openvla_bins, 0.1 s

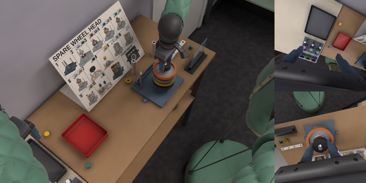R 116 -113 1094, 1 54 84, -58 69 -44, 44. L -324 174 743, 1 53 84, 47 -75 47, 110. Camera 1903, -1 -54 -84

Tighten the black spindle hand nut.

128 128 128 129 150 163 79 128 128 128 128 128 128 255
